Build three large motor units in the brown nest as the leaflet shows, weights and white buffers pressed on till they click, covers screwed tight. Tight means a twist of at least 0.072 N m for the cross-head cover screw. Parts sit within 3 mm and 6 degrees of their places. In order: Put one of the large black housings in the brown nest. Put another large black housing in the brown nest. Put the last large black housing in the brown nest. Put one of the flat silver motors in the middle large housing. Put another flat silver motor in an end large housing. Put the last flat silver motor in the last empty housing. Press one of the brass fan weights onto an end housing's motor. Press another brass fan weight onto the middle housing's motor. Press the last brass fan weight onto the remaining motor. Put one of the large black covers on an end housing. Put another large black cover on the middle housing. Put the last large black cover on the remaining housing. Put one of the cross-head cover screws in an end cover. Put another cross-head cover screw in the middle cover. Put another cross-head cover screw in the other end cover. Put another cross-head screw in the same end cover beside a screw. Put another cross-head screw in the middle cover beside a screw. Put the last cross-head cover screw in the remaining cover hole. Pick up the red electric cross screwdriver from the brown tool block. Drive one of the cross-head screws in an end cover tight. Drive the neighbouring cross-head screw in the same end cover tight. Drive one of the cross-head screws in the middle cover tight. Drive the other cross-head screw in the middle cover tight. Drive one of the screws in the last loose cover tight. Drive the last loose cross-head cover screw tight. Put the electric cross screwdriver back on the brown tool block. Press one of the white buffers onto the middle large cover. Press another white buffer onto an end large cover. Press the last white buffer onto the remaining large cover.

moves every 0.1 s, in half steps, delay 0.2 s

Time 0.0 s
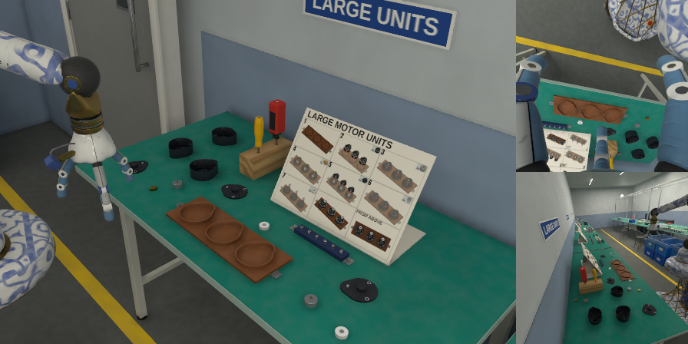C531 R421646469501600500457501590142t500418647i571541647m429541647e342564473

hold
R500494500
R500480500e500482500
R500464500e500464500
R500454500e500456500
R500450500e498458500
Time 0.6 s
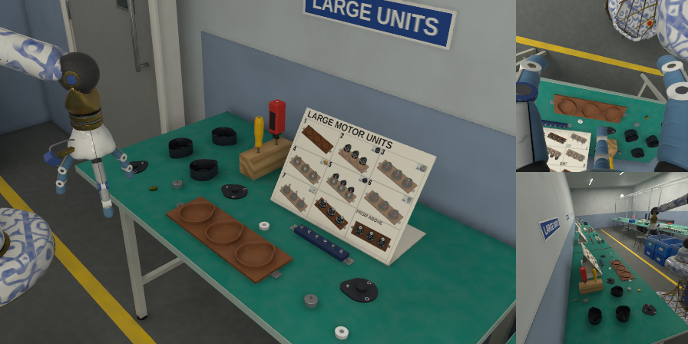C531 R421644469501600500457501590142t500418647i571541647m429541647e342563473

R500452500e498458500
R500462500e502458500
R500476500e504462500
hold
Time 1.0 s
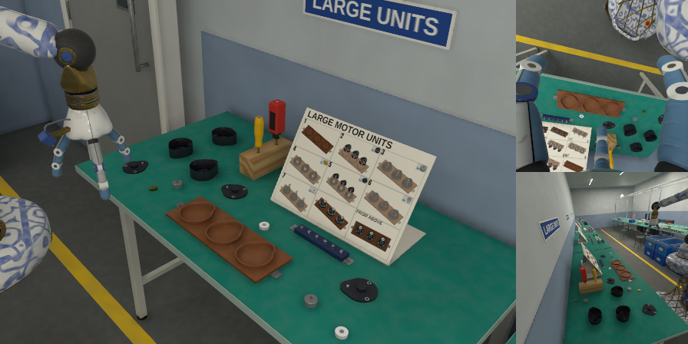C531 R421633469501600500457501590142t500418647i571541647m429541647e341553473

hold
R500500500
hold
hold
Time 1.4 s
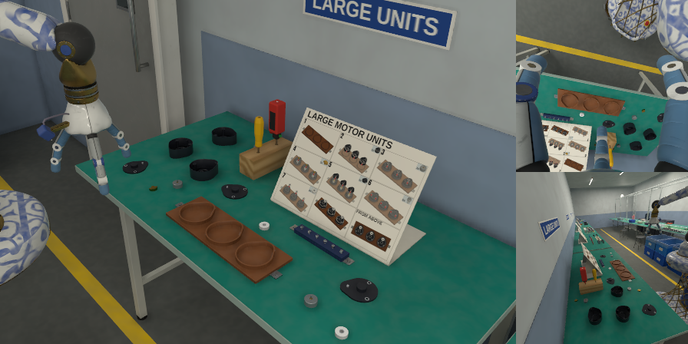C531 R421631469501600500457501590142t500418647i571541647m429541647e342549473

R501512512t500505500i496498500m504498500
R503530528502502502500t500510500i491495500m509495500
R504550546500504502500t500511500i490494500m510494500
R507566562500506500500t500510500i491495500m509495500
R507578572500506498500t500507500i491495500m509495500
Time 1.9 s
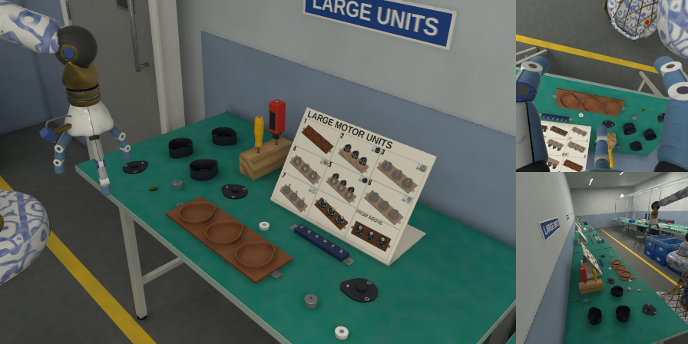C531 R421633471501600500457500590141t500421647i568539647m432539647e343549473

R506582576500506498500t500505500i497498500m503498500
R506586580500506500500t500505500i497498500m503498500
R508586580502506500500t500501500i497498500m503498500
R508586580502506498500t500510501i480488500m520488500
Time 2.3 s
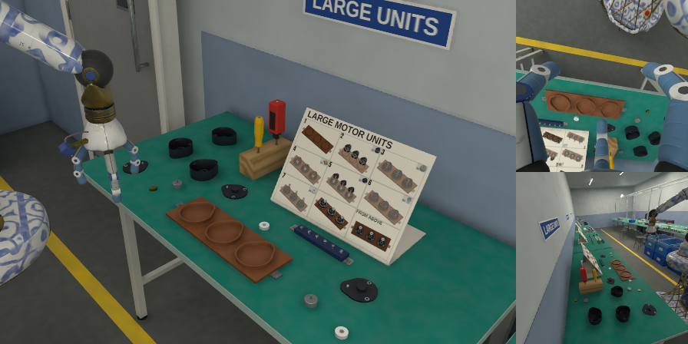C531 R423648484500600499461500592114t500434647i556532647m444532647e352550478

R506584580502508498500t500500499i498499500m502499500
R506584580500508498500t500505500i494497500m506497500
R508586580500506498500t500498499i508505499m492505499
R508586580502506498500
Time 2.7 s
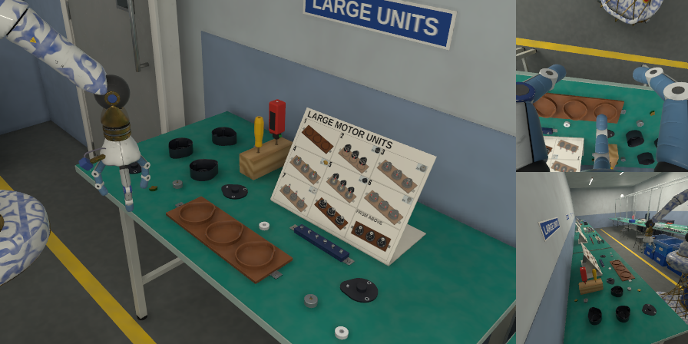C531 R425667502499600500465500594093t500441648i546526647m454526647e366554487

R508584578502506498500
R508580576502506498500t500499500
R507574568502506498500
R504558550
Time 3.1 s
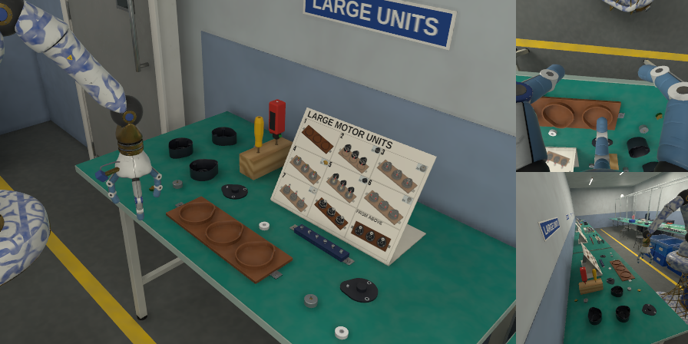C531 R426686519499600499470501595103t500440647i551530647m449530647e379563501

R503538530502502498500
R501518514
R502506504
hold
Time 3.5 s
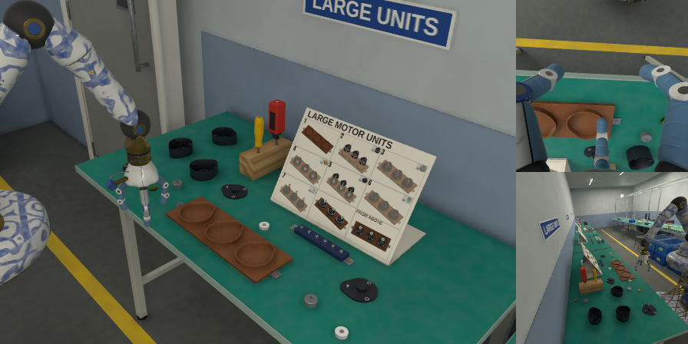C531 R427701532500600500474500596105t500439647i552530647m448530647e386572510

hold
hold
B503502502
B508506505
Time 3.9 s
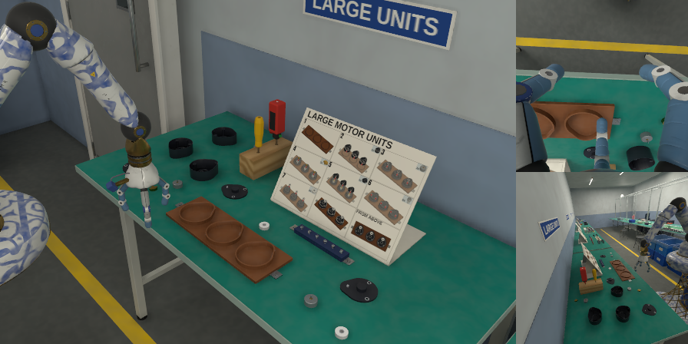C531 R428702533500600500474500597105t500439647i552530647m448530647e387572511

B514511508
B519515511
B524519514
B528522516
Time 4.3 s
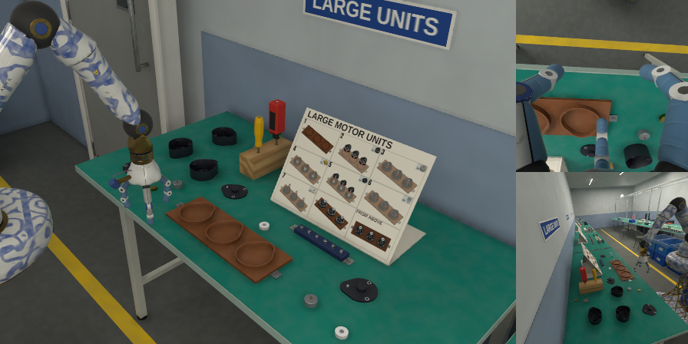C531 R429701538500600500472500596105t500439647i552530647m448530647e388572515

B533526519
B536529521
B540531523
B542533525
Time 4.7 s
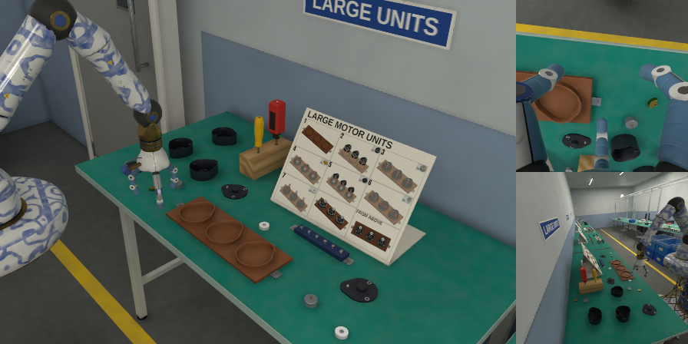C531 R431702553500600500469500595105t500439647i552530647m448530647e392572532

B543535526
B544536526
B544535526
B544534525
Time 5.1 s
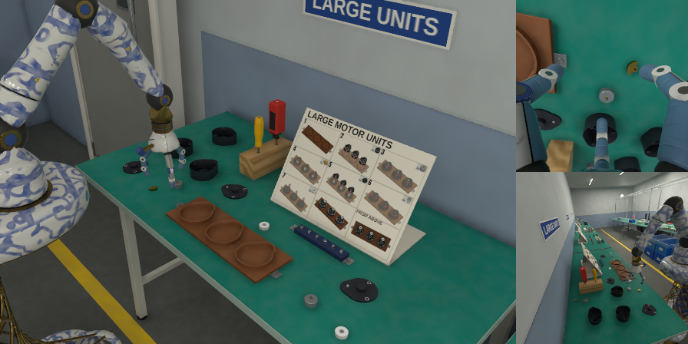C531 R435702584500600500461500592105t500439647i552530647m448530647e397572557

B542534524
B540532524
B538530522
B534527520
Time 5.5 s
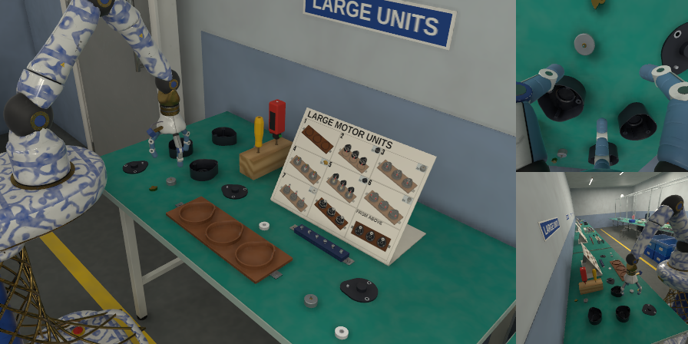C531 R436702611500600500455500589105t500439647i552530647m448530647e400572584

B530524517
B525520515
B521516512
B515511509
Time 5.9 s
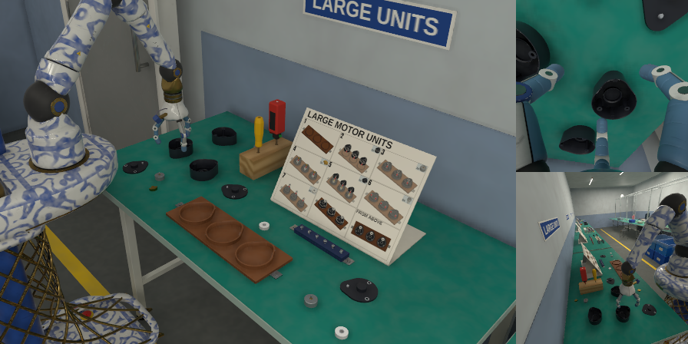C531 R435702638500600500449500586105t500439647i552530647m448530647e401572605

B509507505
B504503502
hold
hold
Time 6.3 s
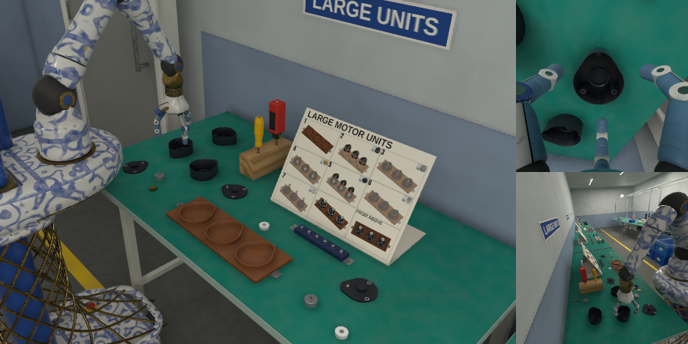C531 R434702648500600500446500584105t500439647i552530647m448530647e401572615

R504520500500502500500
R508540502500504500500
R508548502500504500500
R504544500
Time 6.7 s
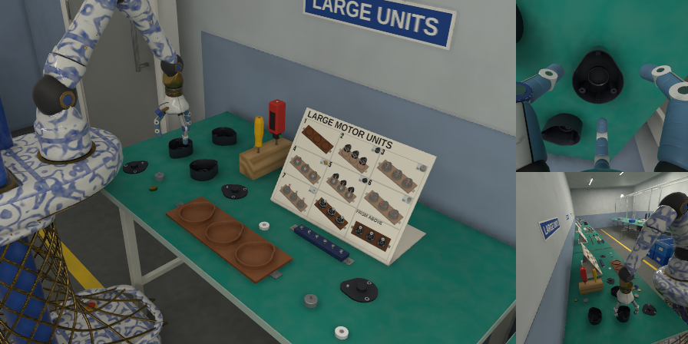C531 R434703649500600500447500585105t500439647i552530647m448530647e402573616

R500526500
R500508500
hold
Rt500505500i498498500m502498500
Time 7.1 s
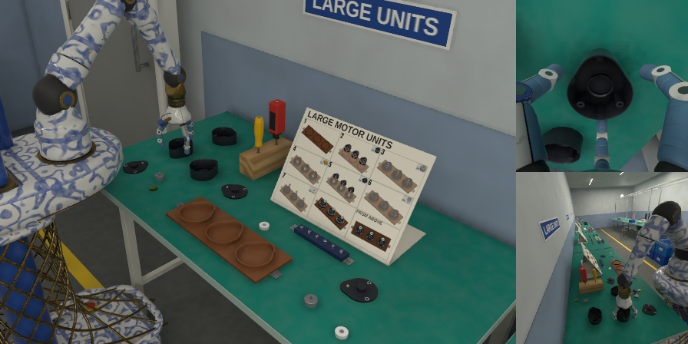C531 R435712649500600500448500586105t500439647i552530647m448530647e406579620

R500500500t500510500i493496500m507496500
Rt500513500i489494500m511494500
Rt500509500i489494500m511494500
Ri496498500m504498500
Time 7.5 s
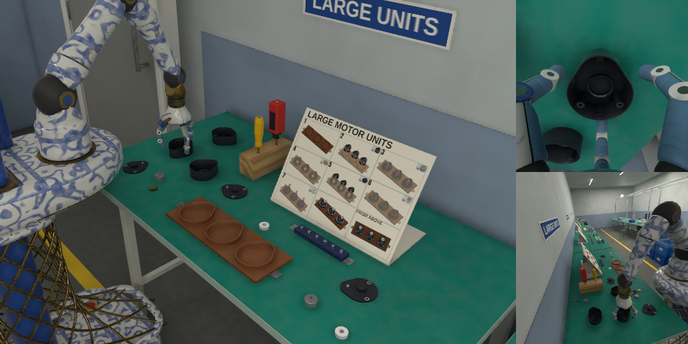C531 R435712649500600500448500586098t500444647i550529647m450529647e406579620

Rt500491500i496498500m499500500
Rt500506499i484491497m516489497
Rt500522496i468481489m534480490
Rt500535491i459476480m544475480
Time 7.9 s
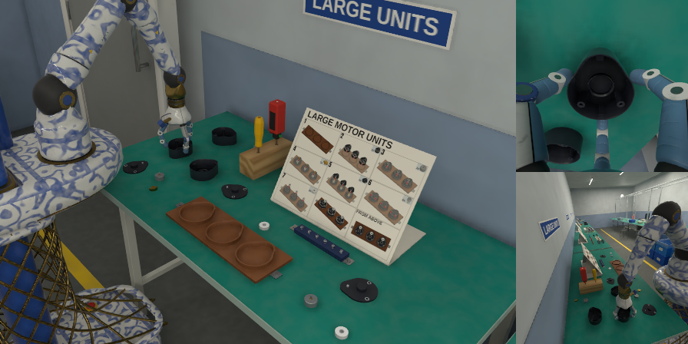C531 R435712649500600500448500586083t500449647i541524647m456526647e406579620

Ri462479482m541477482
Rt500530494i464481485m537478485
Rt500526495i468483487m534479487
Rt500523496i471484489m531481489
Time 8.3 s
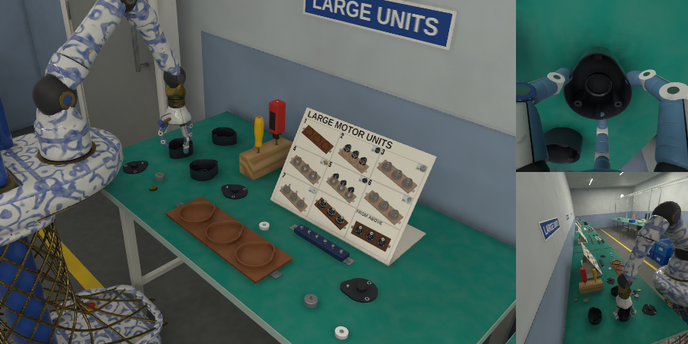C531 R435712649500600500448500586077t500449646i537521646m460524646e406579620

Rt500522497i473485491m529482491
Rt500520497i474486492m528483492
R500496500i475487492m527483492
R500480500500504500500
R500462498500512500500
R502448490500536500500
R505442480500562500500t500521497i474486492
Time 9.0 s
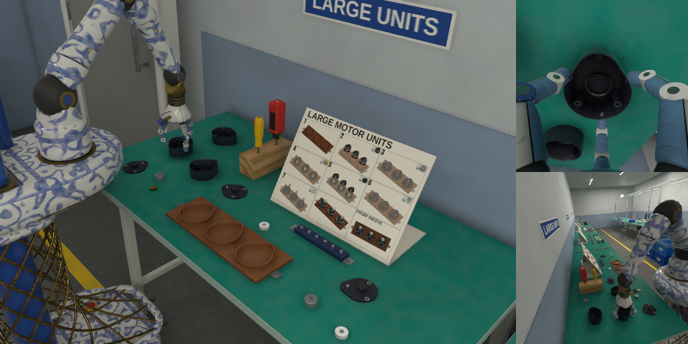C531 R435710649500600500449500586077t500449646i537521646m460523646e405578619

R508446466500576500500
R512458453498580500500
R515472439498580502500
R517482429500580502500
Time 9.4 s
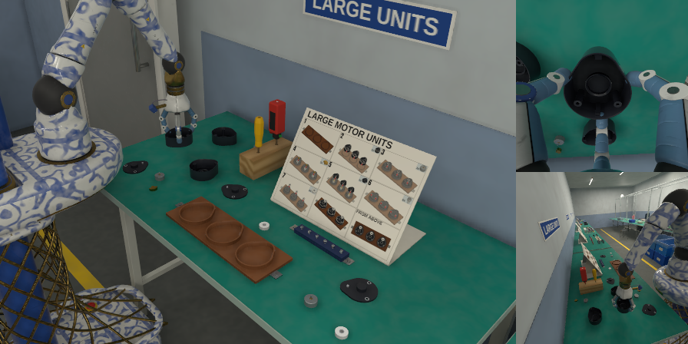C531 R437698644501600501495499600077t500449646i537521646m460523646e399570615

R520490421500580500500e495486484
R522496417498580500500e499492488
R522504413498580500500
R525508407498582500500
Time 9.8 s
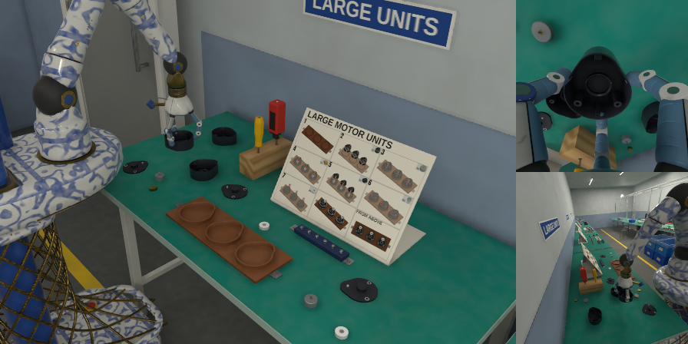C531 R440694628500600501553499585077t500449646i537521646m460523646e397566610

R525510405500580500500
R525510405500580500500
R525510403498582500500
R525510403498582502500
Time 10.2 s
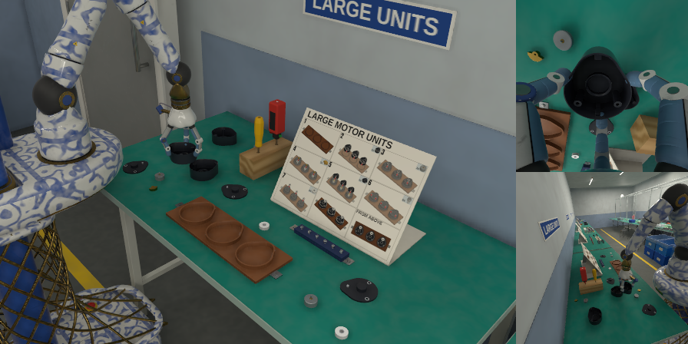C531 R445696607500600501592499539077t500449646i537521646m460523646e401565605

R525512405498580500500
R525512405498580500500e537516488
R523510405500580500500e539520488
R525510405500580500500e543522484
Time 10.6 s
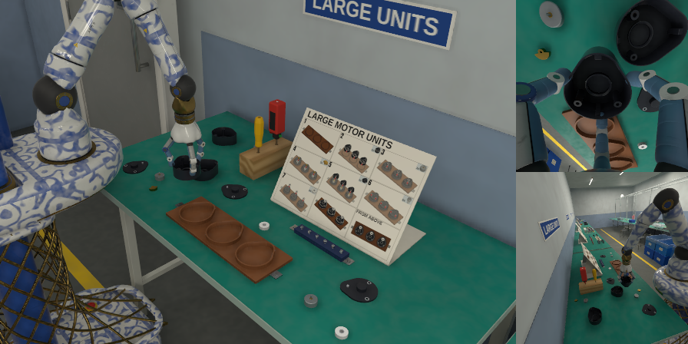C531 R451699587500600500598500478077t500449646i537521646m460523646e408567601

R525510403498580500500
R525510405498580500500m527482491
R522510413498576500500
R520510421498568500500
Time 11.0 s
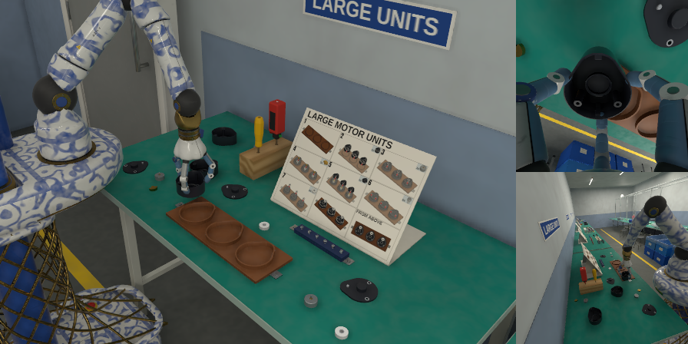C531 R455701568500600500573501432077t500449646i537521646m460523646e418572597

R515510443500552498500
R510510464500536498500
R503506484498518500500
R502502496498506500500
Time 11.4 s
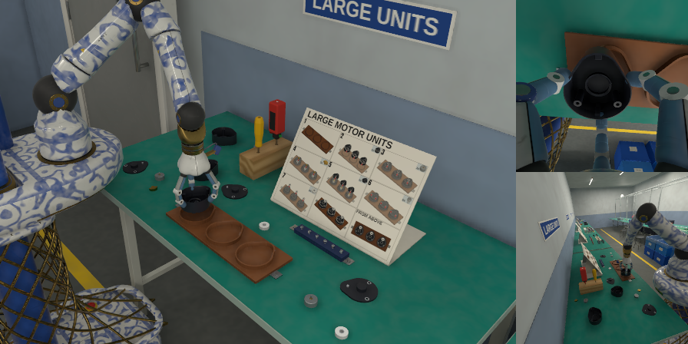C531 R459703551500600501528501404077t500448646i537521646m459523646e426578592

R500500500
hold
R498500502
R494502506500498500500
R490504510500496500500
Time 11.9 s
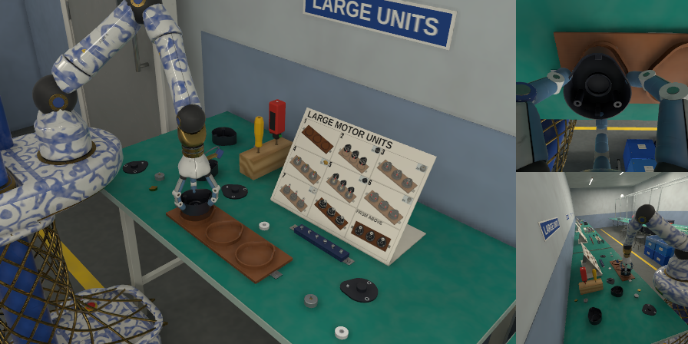C531 R459704549500600500522500403077t500448646i537521646m459523646e428579592

R488504509500496500500
R488504509500496500500
R492502508
hold
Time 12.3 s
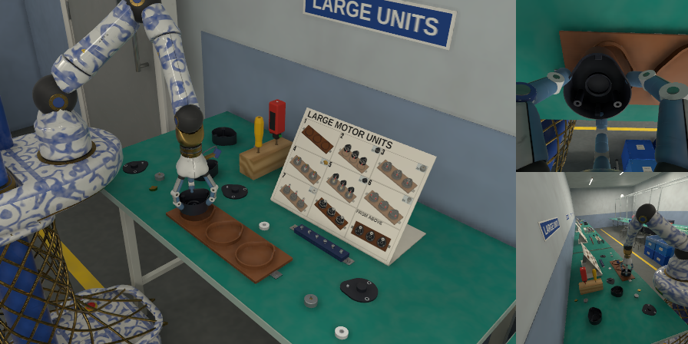C531 R457705551500600500524500403077t500448646i537521646m459523646e427579592

hold
hold
R500502498
R500506498
R500510500
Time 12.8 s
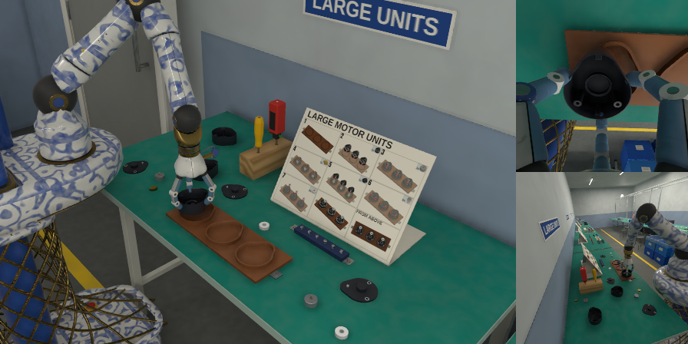C531 R456705552500600500525500403077t500448646i537521646m459523646e427578592

R500512500
R500512500
R500500500
hold
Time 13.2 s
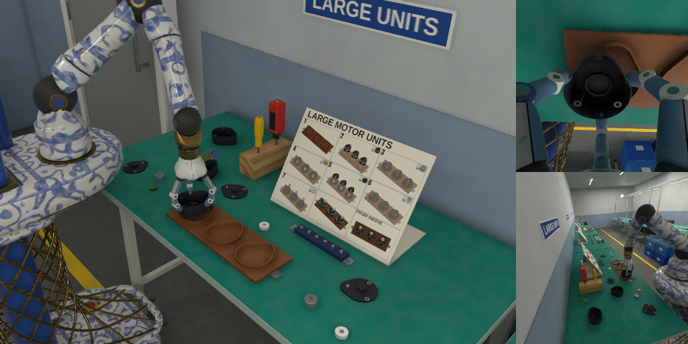C531 R457707552500600500525500403077t500448646i537521646m459523646e428579592

hold
hold
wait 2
R500488500
R500478500
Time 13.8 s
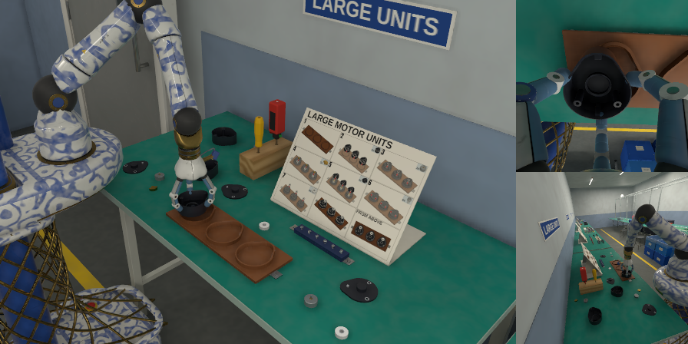C531 R457707552500600500525500403077t500448646i537521646m459523646e428579592

R500482500
hold
hold
R506504494
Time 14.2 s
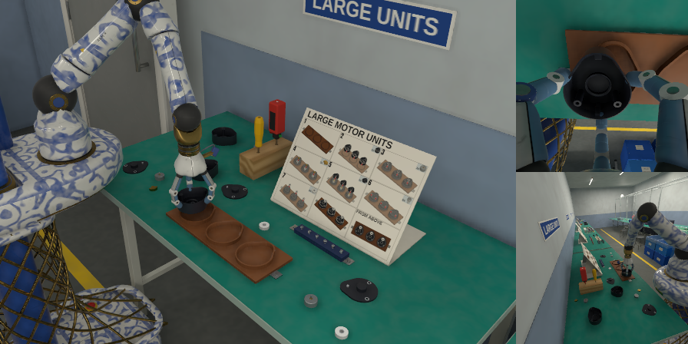C531 R457704552500600500525500403077t500448646i537521646m459523646e426577592

R513506487
R515508483t500522497i475485492m528482491
R513508485
R508504490
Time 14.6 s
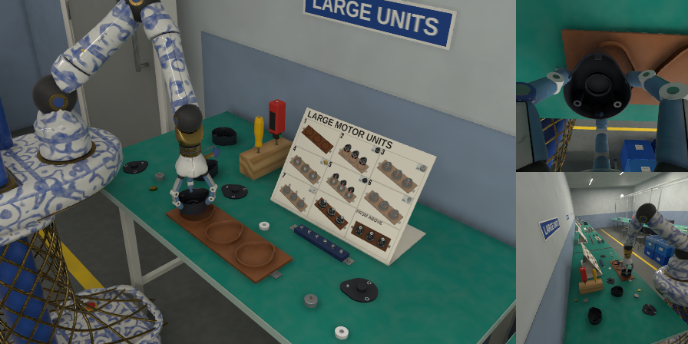C531 R458705550500600500525500403077t500448646i537521646m459523646e427579592

hold
Rt500523496i473485491m528481490
hold
R500500500
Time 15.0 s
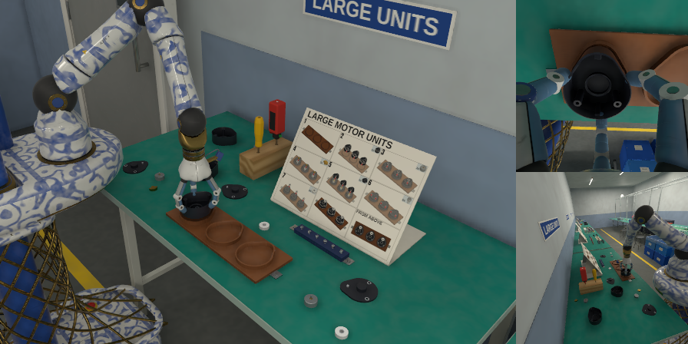C531 R460706548500600500525500403077t500448646i537520646m460523646e429580590

R500504500
R500508500
R500510500
R500512500
R500512500
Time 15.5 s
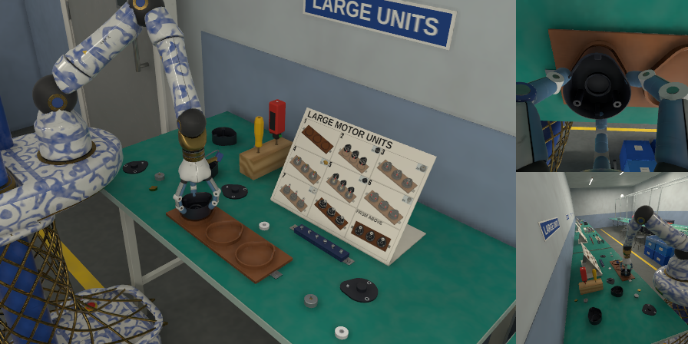C531 R460707548500600500525500403077t500448646i537520646m459522646e430581590

R500512500
R500510500
R500510500
R500512500i475485491
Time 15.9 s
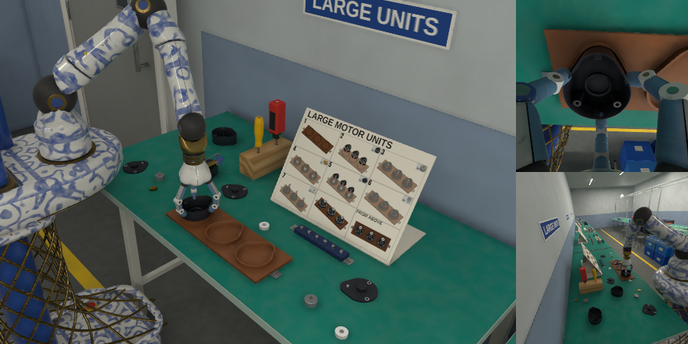C531 R460709548500600500525500403077t500448646i537520646m459522646e431582589

R500498500
Rt500523497i474486491m530484491
hold
hold
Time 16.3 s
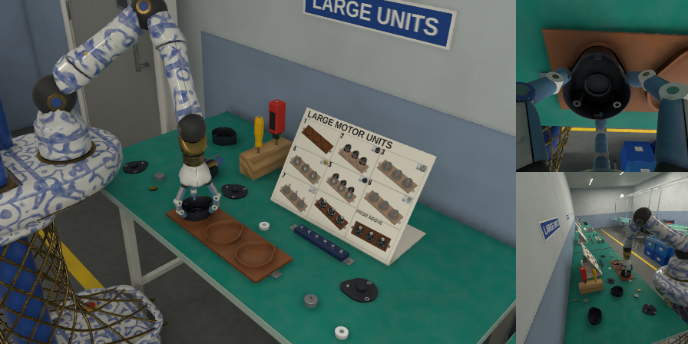C531 R460710548500600500525500403077t500448646i537520646m459522646e432583589

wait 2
R500500502t500515498i482490495m520489495
Rt500503500i496498500m505497500
Rt500499500i501500500m499500500
Rt500498500i501500500m499500500
Rt500498500i501500500m499500500
Rt500498500i502500500m499501500
Rt500494500i508505500m494504500
Ri512507500m492505500
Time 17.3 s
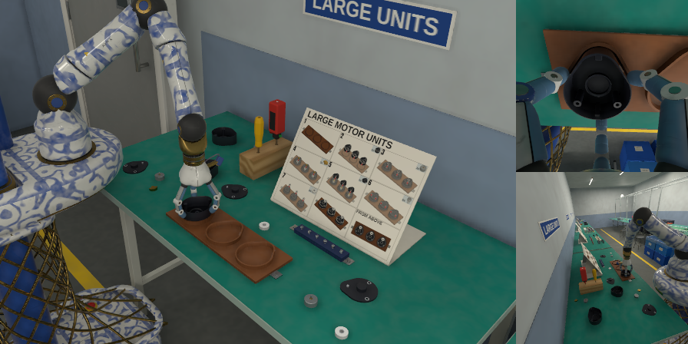C531 R460710548500600500525500403083t500445646i539522646m457524646e431582589

Rt500498500i509506500m494504500
Rt500502500m498502500
Rt500502500
hold
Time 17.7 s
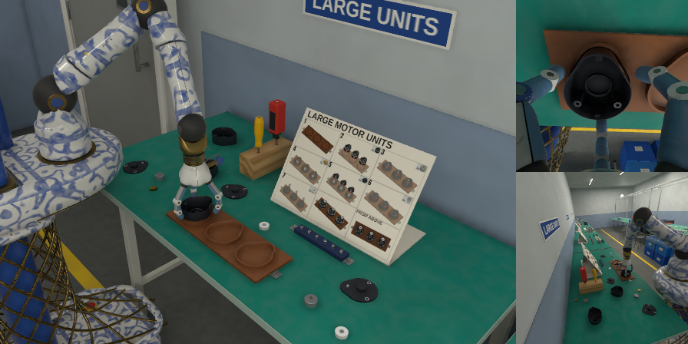C531 R460710548500600500525500403099t500441646i549528646m450528646e431583589

R500494500
R500474500
R500452504500502500500t500497500i503502500m497502500
R499428522500508500500
R498420546500512500500t500497500
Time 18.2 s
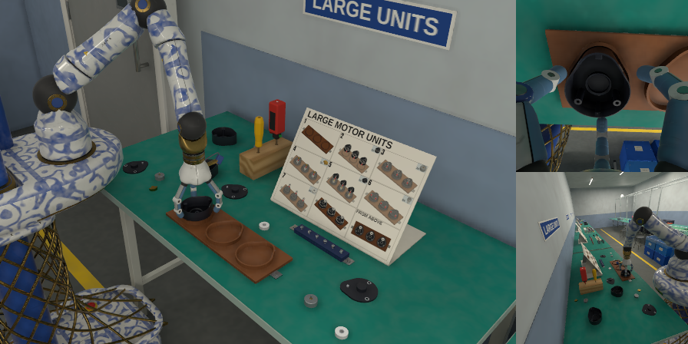C531 R460709548500600500525500403099t500442646i550528646m450529646e430581590

R496446584500514502500
R497478614500514502500
R498504626500514502500e454508576
R496518626500514500500e462518574
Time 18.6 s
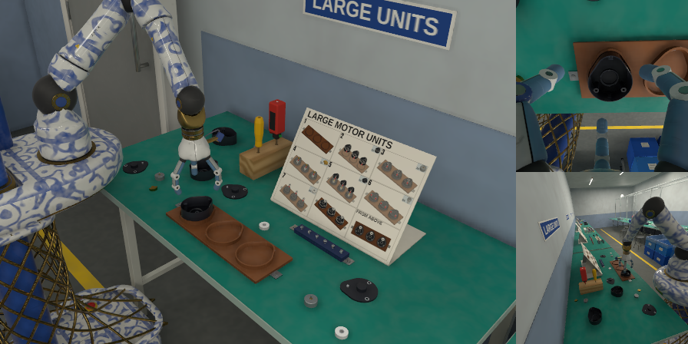C531 R459693558501600500518500402105t500439646i552530646m447531646e418572598

R496524626500512500500e465522568
R496524624502512500500e465524562
R496524618502512500500
R495522604502510500500
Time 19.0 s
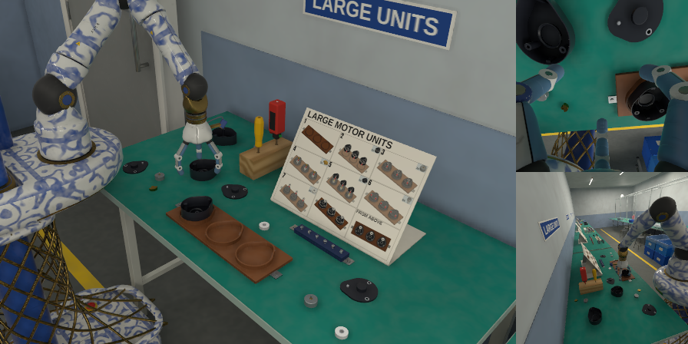C531 R459696586500600499508499400105t500439646i552530646m447531646e409575614

R496520576502506500500
R500516546502504500500
R501510520
R500502506
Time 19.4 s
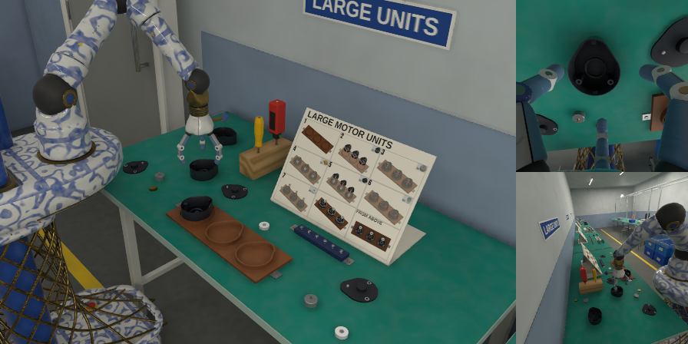C531 R459701607500600500500500400105t500439646i552530646m447531646e403581625

hold
hold
hold
R502520498
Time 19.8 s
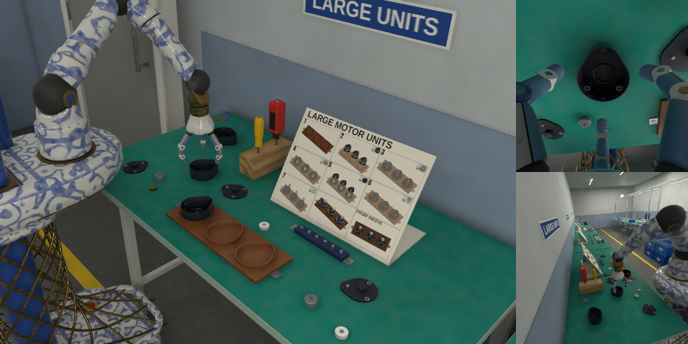C531 R458702610500600500499500400105t500439646i552530646m447531646e403582626

R502540496500502500500
R502548498
R500544498
R500526498
